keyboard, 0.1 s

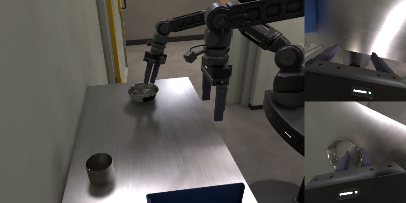R -41 555 1161, -29 94 -17, 65 33 68, 36. L 162 416 674, 0 100 0, -11 0 99, 110. Camera 1514, -2 50 86, 100 5 0

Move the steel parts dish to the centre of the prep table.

R> d6 r7 s1
